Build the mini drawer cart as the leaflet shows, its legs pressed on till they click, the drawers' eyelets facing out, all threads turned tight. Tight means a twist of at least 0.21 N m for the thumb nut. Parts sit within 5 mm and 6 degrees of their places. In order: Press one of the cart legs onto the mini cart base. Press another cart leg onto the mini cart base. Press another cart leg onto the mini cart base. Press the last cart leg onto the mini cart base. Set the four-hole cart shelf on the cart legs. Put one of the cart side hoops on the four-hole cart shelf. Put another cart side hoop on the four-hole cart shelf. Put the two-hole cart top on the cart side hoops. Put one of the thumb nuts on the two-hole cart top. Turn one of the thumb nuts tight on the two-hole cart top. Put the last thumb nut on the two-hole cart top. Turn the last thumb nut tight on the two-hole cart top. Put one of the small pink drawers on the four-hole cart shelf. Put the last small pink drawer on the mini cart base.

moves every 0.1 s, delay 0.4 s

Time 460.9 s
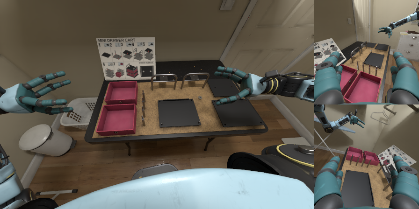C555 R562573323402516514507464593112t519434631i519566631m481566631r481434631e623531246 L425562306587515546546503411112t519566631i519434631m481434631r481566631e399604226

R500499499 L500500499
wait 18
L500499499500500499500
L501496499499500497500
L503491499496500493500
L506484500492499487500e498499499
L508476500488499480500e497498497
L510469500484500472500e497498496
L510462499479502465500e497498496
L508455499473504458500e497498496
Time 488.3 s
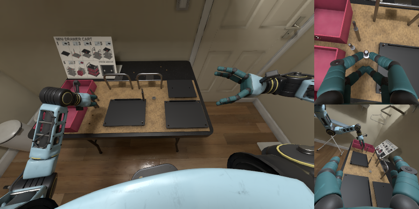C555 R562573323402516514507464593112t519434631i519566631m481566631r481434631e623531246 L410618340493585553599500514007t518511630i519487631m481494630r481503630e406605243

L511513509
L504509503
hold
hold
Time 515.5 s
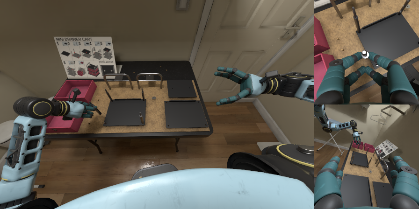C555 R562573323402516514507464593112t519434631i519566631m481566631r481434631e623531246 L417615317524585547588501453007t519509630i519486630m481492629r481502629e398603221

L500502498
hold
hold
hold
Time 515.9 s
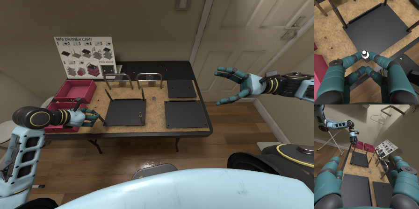C555 R562573323402516514507464593112t519434631i519566631m481566631r481434631e623531247 L420619311529585545584500445007t519509630i519486630m481492629r481502629e399604217

L502501499501500501500
L503503499501500502500
L503505498501500502500
L502507498501500502500
L501508498
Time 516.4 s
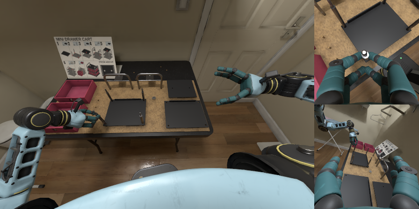C555 R562573323402516514507464593112t519434631i519566631m481566631r481434631e623531247 L420619311529585544583500445007t519509630i519486630m481492629r481502629e399604217

L501509499i500532481
hold
hold
hold
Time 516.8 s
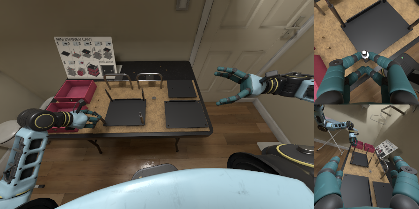C555 R562573323402516514507464593112t519434631i519566631m481566631r481434631e623531247 L421622311527585545583503445007t519509630i519486630m481492629r481502629e400604215

hold
L499504499
L499508499
L499512499
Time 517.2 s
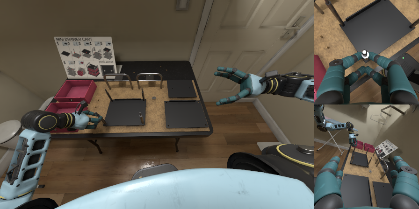C555 R562573323402516514507464593112t519434631i519566631m481566631r481434631e623531247 L422623311527585545583503445007t519509630i519486630m481492629r481502629e400604215

L500513499
L500512499
L500511499
L500512499
L500512500t500482491
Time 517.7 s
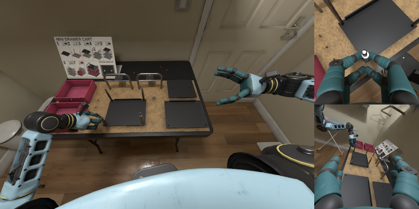C555 R562573323402516514507464593112t519434631i519566631m481566631r481434631e623531247 L421626311527585545583503445007t519509630i519486630m481492629r481502629e401605214

Lt500481490i500531482
L500510500
L499506500
L499501499
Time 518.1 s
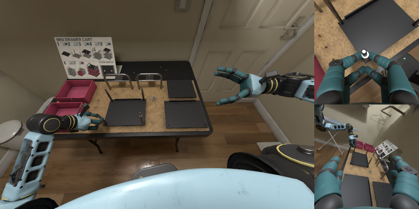C555 R562573323402516514507463593112t519434631i519566631m481566631r481434631e623531247 L421627311527584547583504445007t519509629i519486630m481492629r481502629e401605214

L499498499
L500496500
L500495500
L500495500
hold
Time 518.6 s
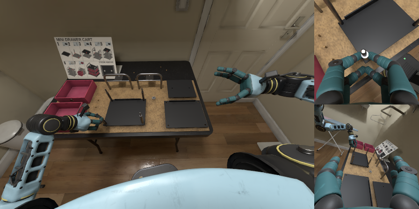C555 R562573323402516514507464593112t519434631i519566631m481566631r481434631e623531247 L421627311527584547583504445007t519508629i519485630m481492629r481502629e401605213

L500497499
hold
hold
hold
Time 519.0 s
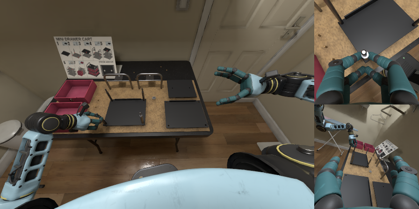C555 R562573323402516514507464593112t519434631i519566631m481566631r481434631e623531246 L422626311527585545583503445007t519509629i519485630m481492629r481502629e401605214

L500501499t500490496i500517493m500515493r500487492
L500503498t500499500i500499500m500499500r500499500
L500504498t500502500i500498500m500498500r500502500
Lt500504500i500496500m500496500r500504500
Lt500512500i500491499m500490500r500516500
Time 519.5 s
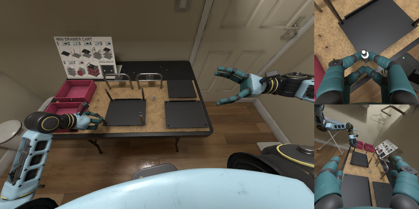C555 R562573323402516514507464593112t519434631i519566631m481566631r481434631e623531246 L422625311527585545583503445008t519509630i519485630m481492629r481502629e401605214

Lt500515501i500486500m500487501r500519501
Lt500511501i500490500m500488501r500517501
Li500498501
Li500503500
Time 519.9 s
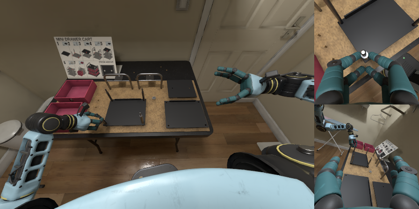C555 R562573323402516514507464593112t519434631i519566631m481566631r481434631e623531247 L422626311527585545583503445017t519514630i519480631m481488630r481507629e401605214

R499498501501501501500 Lm500498500r500503500
R497496507505503503500 Li500502500
R494493517509506506500e501504507
R492489529515511508500e502508510
